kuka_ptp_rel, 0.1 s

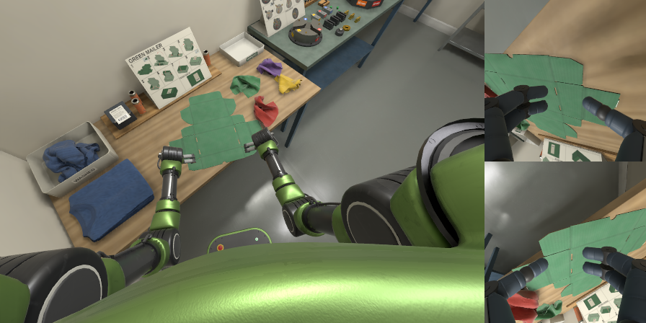R joints -5 5 79 -23 -67 -75, 565 -174 879, 32 35 -88, -12 94 33, 46, tips 0 -32 130, 12 31 131, -12 31 131. L joints -5 5 79 -24 -68 -75, 565 174 878, 31 -34 -89, 12 94 -32, 46, tips 0 32 130, 12 -31 131, -12 -31 131. Torso joints 803. Base. Camera 93 -13 1786, 41 -9 -91, -21 -98 0

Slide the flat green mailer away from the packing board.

R: PTP_REL {A1 0.05, A2 0.31, A3 -0.52, A4 0.02, A5 0.12, A6 0.00}
R: GRIP(45.4)
L: PTP_REL {A1 0.00, A2 0.31, A3 -0.52, A4 -0.02, A5 0.09, A6 0.05}
L: GRIP(46.2)
SET_base({forward 5.4, left -1.1, turn_left 0.12})
